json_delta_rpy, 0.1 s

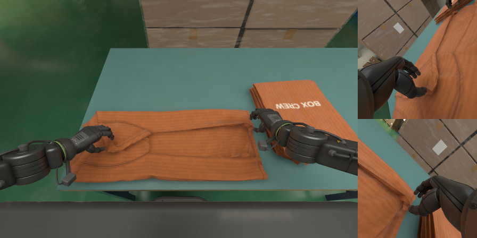R 404 -276 60, 28 2 -96, 96 8 28, 30, tips 12 18 105, 18 60 105, 3 61 105, -11 61 102, -23 62 92. L 328 245 60, 23 -15 -96, -80 53 -27, 32, tips 13 -17 104, 17 -61 105, 3 -62 105, -11 -62 102, -23 -63 92. Base. Head 0 58. Camera 120 0 547, 53 0 -85, 0 -100 0

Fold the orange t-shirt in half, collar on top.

{"right": {"position": {"x": 0.2, "y": -0.2, "z": 0.5}}}
